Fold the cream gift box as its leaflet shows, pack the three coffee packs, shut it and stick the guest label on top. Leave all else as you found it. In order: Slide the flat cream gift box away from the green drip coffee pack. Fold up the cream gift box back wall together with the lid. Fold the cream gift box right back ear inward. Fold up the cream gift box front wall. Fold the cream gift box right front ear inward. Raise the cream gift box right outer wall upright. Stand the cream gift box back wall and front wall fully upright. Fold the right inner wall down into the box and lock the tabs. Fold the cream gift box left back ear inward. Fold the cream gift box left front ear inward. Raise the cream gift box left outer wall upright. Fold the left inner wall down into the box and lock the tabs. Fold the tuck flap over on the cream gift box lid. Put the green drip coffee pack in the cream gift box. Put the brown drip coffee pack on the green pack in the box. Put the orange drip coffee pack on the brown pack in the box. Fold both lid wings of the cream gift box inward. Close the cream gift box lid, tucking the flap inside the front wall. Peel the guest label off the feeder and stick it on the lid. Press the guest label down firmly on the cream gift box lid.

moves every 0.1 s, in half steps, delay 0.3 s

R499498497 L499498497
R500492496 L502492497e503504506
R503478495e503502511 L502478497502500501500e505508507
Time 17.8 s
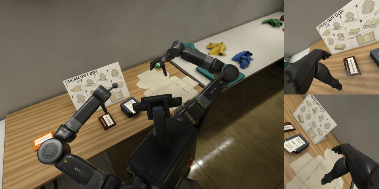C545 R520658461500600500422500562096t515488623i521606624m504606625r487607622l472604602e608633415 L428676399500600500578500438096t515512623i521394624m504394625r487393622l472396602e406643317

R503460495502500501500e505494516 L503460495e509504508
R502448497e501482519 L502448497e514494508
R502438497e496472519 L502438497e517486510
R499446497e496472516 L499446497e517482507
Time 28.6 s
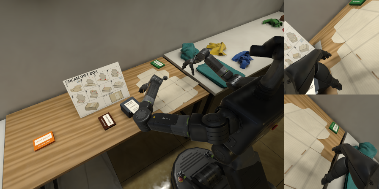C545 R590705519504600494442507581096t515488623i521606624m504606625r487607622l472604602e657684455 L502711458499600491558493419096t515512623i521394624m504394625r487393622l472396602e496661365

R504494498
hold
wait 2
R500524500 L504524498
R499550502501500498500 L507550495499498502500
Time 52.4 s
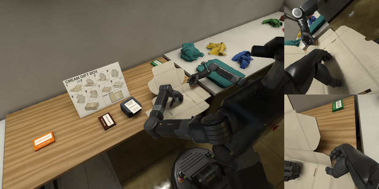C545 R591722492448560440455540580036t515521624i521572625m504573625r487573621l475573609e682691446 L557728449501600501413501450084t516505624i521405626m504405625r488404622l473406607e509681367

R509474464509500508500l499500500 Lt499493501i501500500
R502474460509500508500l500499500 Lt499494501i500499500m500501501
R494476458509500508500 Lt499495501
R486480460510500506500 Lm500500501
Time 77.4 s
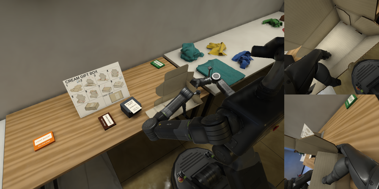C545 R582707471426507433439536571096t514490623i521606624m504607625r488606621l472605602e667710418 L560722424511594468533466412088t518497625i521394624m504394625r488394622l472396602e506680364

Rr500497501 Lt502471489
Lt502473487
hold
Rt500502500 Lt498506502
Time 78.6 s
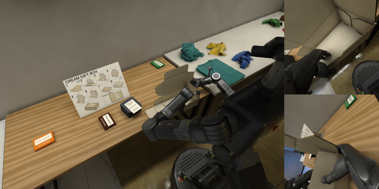C545 R582707471426507433439536571096t515491623i521606624m504607625r488606623l472604602e667710418 L560723425511595470534468411055t517460624i521394624m503385623r488394622l472396602e506680363

Rt501502500
Rr499498500l499499500 Lt501496498
Rl499499500 Lt501498498
Rt500501500l499500499 Lt501500498
Rl499500499
Rl499500499 Lt501497497
Rt501501501l499501499 Lt501492496
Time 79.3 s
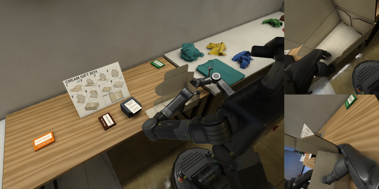C545 R582707471426507433439536571096t515491623i521606624m504607625r487607621l472605602e667710418 L560723425511595470534468411051t518455622i521394624m503384623r488394622l472396602e506680363

hold
Rr500498501l499501499 Lt499499502
Rl498501498 Lt500497503
Lt500495502
Rl498501498 Lt500494500
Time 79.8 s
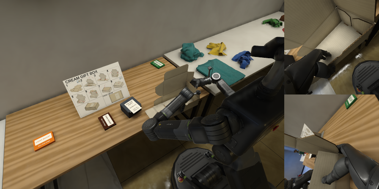C545 R582707471426507433439536571096t515491623i521606624m504607625r487607621l472605602e667710418 L560723425511595470534468411050t519454620i521394624m503384622r488394622l472396602e506680363

Rl498502498 Lt500494498
Rr500497501 Lt499503500
hold
hold
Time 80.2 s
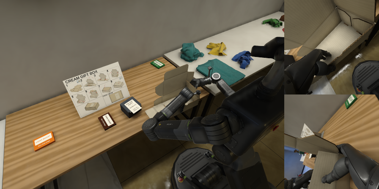C545 R582707471426507433439536571096t515491623i521606624m504607625r487607622l472606601e667710418 L560723425511595470534468411049t518454624i521394624m503384622r488394622l472396602e506680363

Lt500500498
hold
Lt500499499
Lt501496498
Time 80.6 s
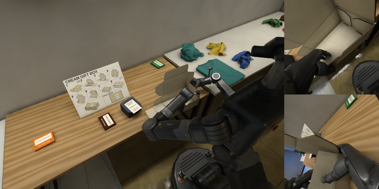C545 R582707471426507433439536570096t515491623i521606624m504607625r487607622l471606601e667710418 L560723425511595470534468411052t518456624i521394624m503384623r488394622l472396602e506680363

Rl499502498 Lt501493496
Rr500496500l499502498
Rl499501498 Lt501493496
R493502496498502499500l499501498 Lt502490495
R492504491501514498500 Lt502488494
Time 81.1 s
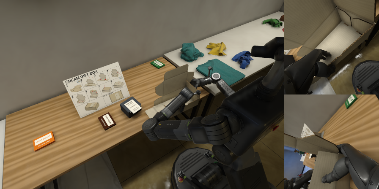C545 R582707471426507433439536570096t515492623i521606624m504607625r487607622l472606601e667710418 L560723425511595470534468411050t518454621i521394624m503384622r488394622l472396602e506680363

R489506482506526497500r500496502e523512447 Lt502487494
R482512478514538496500e539512435 Lt503486494
R479520477520540493500l498500499e543510432
R479526477531532486500l497500499e527508440
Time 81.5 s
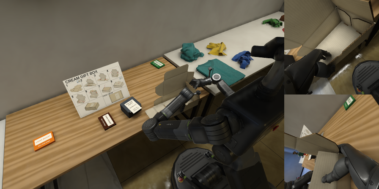C545 R581707471422508438444535575096t516492623i521606624m504607625r488607621l472607601e668711416 L560723425511595470534468411049t519453620i521394624m503383622r488394622l472396602e506680363

R482528478538522473500t499501500r499500500l496499500e514504455
R488526484537516463500t498501500e514500476
R493518489534518460500t497501500r499500500l497500499e507502483
R499514493529524457500t495501500l498501499e495504481
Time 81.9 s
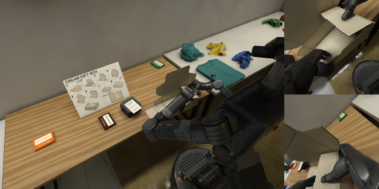C545 R579711468411523461465522591096t518491623i521607624m504607625r488605622l472607600e675713404 L560723424510595470534468411047t519451620i521394624m503382622r488394622l472396602e506680363

R501510498524530454500i499497501l501501499e480506482
R503508502518532453500t494501500l502501500e472504496
R504506505512532450500t494501500i498495501e468502516
R506508506510530446500t494501500i498494502e463500541
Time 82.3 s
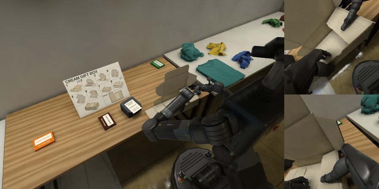C545 R579715467419557484486508599096t519491623i522608623m504607625r487608621l470603603e675713400 L560723425511595470534468411047t519450620i521394624m504381622r488394622l472396602e506680363

R504512509507528444500i497493502e457494563
R504518514500524443500i495491502r500501500e454486582
R505522516496520442500i494489503m500499500e448478588
R504526518494516446500i494488503e443478571
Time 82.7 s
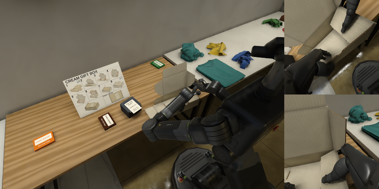C545 R580716468442581502506502600096t514490623i525607623m504607625r487605622l472605602e668713408 L560723425511595471533469411046t519448619i521394624m505378621r488394622l472396602e506680363

R503528520494510450500t499503500i495487503
R504528521492506457500i495487503
R502520522494502467500
R501512514496500479500i501499500 Lt498513506
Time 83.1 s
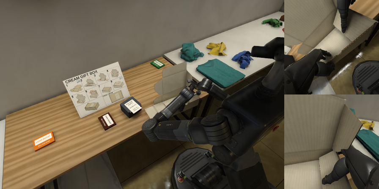C545 R582719470470595505517500599096t514489623i520602625m504606625r487607622l472605602e660710420 L560723425511595471533469411046t519448619i521394624m505378621r488394622l472396602e506680363

R500506509t499501500i503510498 Lt497521508
Ri503513497 Lt496526508
Ri502511498 Lt499508502
Rt500501500 Lt501494498
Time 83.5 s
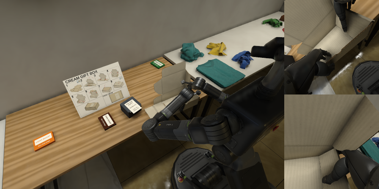C545 R583723473488599502518500598093t514492623i518592627m504606625r487607622l472605602e653707425 L560723425511595471533469411050t519451621i521394624m504376620r488394622l472396602e506680363

Lt502489497
Lt501492498
hold
hold
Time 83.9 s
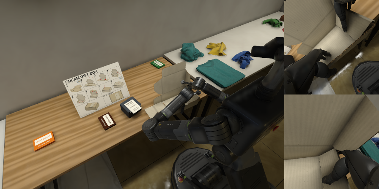C545 R583723473489599502518500598096t515491623i521606624m504606625r487607622l472605602e653707426 L560723425511595471533469411061t518461624i521394624m504376620r488394622l472396602e506680363

Lt500499500
R500504509500502500500t500508503i500492501m500494500r501495500l500496502
R503504515502504505500t500507502
R506504515502504508500i500493500m500494500
R505506507t499502500i500495500m500494500r500496500
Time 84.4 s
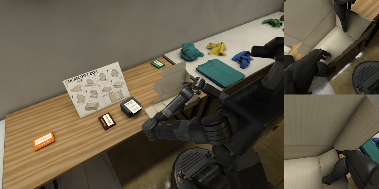C545 R583723473488599502518500598096t515491623i521605624m504606625r487606622l472604602e653707426 L560723425511595471533469411056t518456623i521394624m504376620r488394622l472396602e506680363

R502506504i500494500m500494500r500496500l500497502
R502508501i500494500m500494500r500496500l500492504
R504510498i500494500m500495500r500496500l500501500
R502510497i500494500m500495500r500496500l500499500
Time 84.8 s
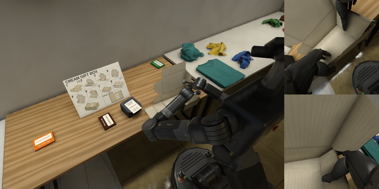C545 R584723474484599503520500598086t516494624i521594625m504596625r488599622l472600604e655708424 L560723425511595471533469411055t519455623i521394624m504376620r488394622l472396602e506680363

R502508497i500494500m500495500r500496500l500498501
R502506497i500494500m500495500r500496500l500495502
R504506498i501494500m500495500r500496500l500495502
R504504498i501495500m500495500r500496500
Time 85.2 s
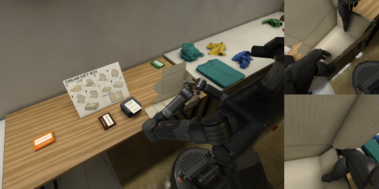C545 R585725474484599503521500598079t517494624i521587625m504590625r488595622l472597606e656708424 L560723425511595471533469411055t519455623i521394624m504376620r488394622l472396602e506680363

Ri500495500m500495500r500496500l500493501
R502502497i500495500m500495500r499496500
R502500497i500495500m500495500r499496500l500495500
R504498498i500495500m500495500r500495500l500495500
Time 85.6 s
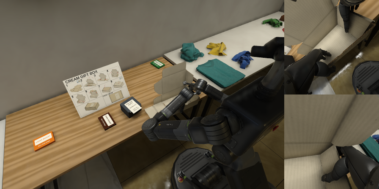C545 R585725472484599503521500598072t518495624i521580625m504584625r488590622l472591609e657709423 L560723425511595471533469411055t519455623i521394624m504376620r488394622l472396602e506680363

R503496499500500500500i500496500m500495500r500495500l500495500
R504498498i500495500m500495500r500495500l500495500
R502498497i500501500m500495500r500495500l500495500
R502498497i500501500m500495500r500495500l500495500
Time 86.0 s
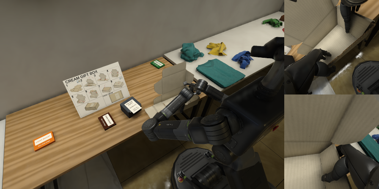C545 R586725471484599503521500598066t518495624i521574625m504578625r487584622l473582609e657709422 L560723425511595471533469411055t519455623i521394624m504376620r488394622l472396602e506680363

R502496497m500496500r500495500l500495500
R504498498m500495500r500495500l500495500
R503500499m500496500r500494500l500495500
R503500499m500496500r500494500l500495500
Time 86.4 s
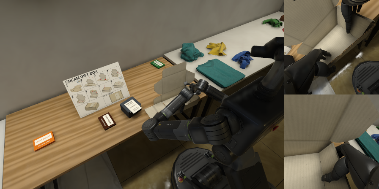C545 R587724470484599503521500598062t517495624i521574625m504571625r487577622l473575609e658709421 L560723425511595471533469411055t519455623i521394624m504376620r488394622l472396602e506680363

R504500498m500496500r500494500l500495500
R504502498m500496500r500494500l500495500
R503502499m500495500r500494500l500495500
Rm500495500r500494500l500495500
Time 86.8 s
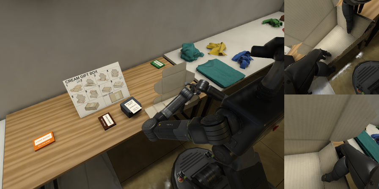C545 R587724469484599503521500598060t518495624i521574625m504565625r487569622l473569609e658709421 L560723425511595471533469411055t519455623i521394624m504376620r488394622l472396602e506680363

Rm500495500r500494500l500495500
Rm500495500r500494500l500495500
Rm500495500r500494500l500495500
Rm500495500r500494500l500495500
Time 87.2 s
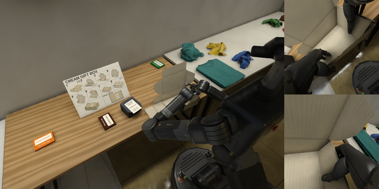C545 R588724469484599503521500598056t518495624i521574625m504559625r487562622l473562609e659709421 L560723425511595471533469411055t519455623i521394624m504376620r488394622l472396602e506680363

Rm500495500r500494500l500495500
Rt497508501i500497499m500499499r500503499l500502500
Rt498525501i500489498m500497497l500505500
Rt500540498i499482496m500494496r500505500
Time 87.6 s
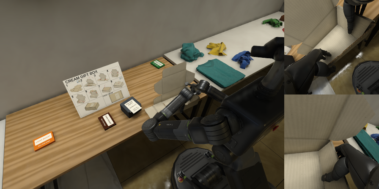C545 R588724469484599503521500598054t518495624i521574625m504554625r487555622l473557609e659709421 L560723425511595471533469411055t519455623i521394624m504376620r488394622l472396602e506680363

Rt501542495i499481495m500493496
Ri499480493m501493497
Rt498530488i499468489m501488498r500494500l500494500
Rt497529488r500488500l500488500
